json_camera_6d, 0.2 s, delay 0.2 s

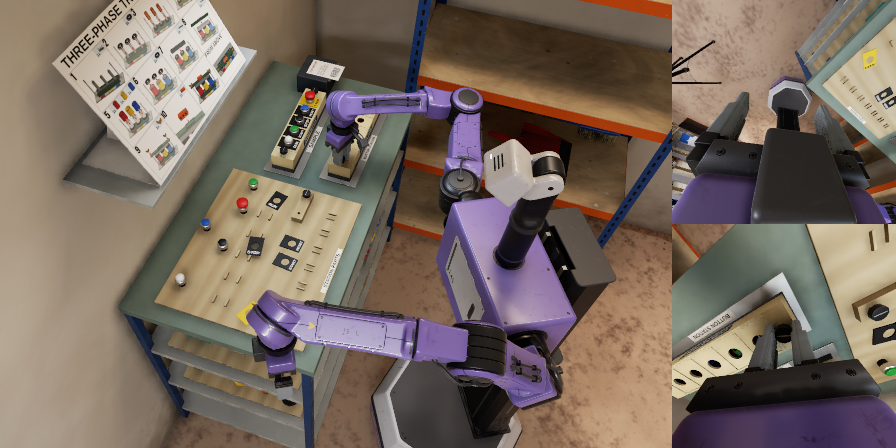R 16 -198 1768, -2 59 81, -63 62 -47, 23. L -104 276 1129, -3 59 81, -18 -80 58, 94. Base. Camera 1397, 3 -59 -81
{"right": {"position": [0.016, -0.198, 1.768], "rotation": [0.776, 0.518, -0.361, -0.631, 0.617, -0.470], "gripper": 0.023}, "left": {"position": [-0.104, 0.276, 1.129], "rotation": [-0.983, 0.130, -0.127, -0.179, -0.797, 0.577], "gripper": 0.094}, "base": [0.000, 0.000, 0.000]}

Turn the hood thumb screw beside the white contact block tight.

{"right": {"position": [0.016, -0.198, 1.769], "rotation": [0.762, 0.531, -0.371, -0.647, 0.606, -0.463], "gripper": 0.040}, "left": {"position": [-0.104, 0.276, 1.129], "rotation": [-0.983, 0.130, -0.127, -0.179, -0.797, 0.577], "gripper": 0.094}, "base": [0.000, 0.000, 0.000]}
